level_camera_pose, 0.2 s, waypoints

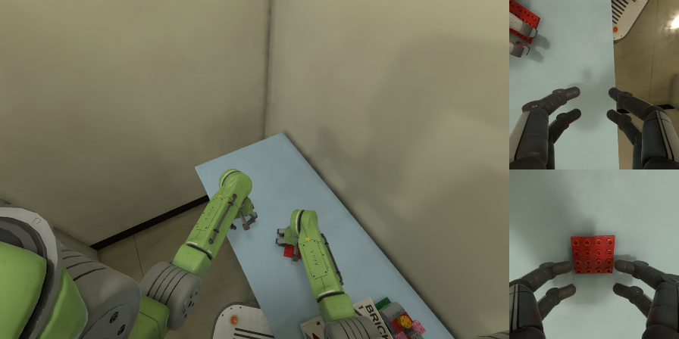R 153 909 292, 2 100 9, -98 0 19, 52, tips 18 -34 134, 18 34 133, -18 34 133, -18 -34 133. L -54 809 344, 0 100 0, -94 0 -34, 40, tips 19 28 146, 18 -28 146, -18 -27 146, -18 28 146. Base. Camera 936, 0 81 58, 100 0 0
R538727323502600509402500519052t500500500i500500500m500500500r500500500 L486702336500600500406500466040t500500500i500500500m500500500r500500500 B500500500

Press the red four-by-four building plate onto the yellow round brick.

R538731323502600509402500519052t500500501 L487702336i500499500
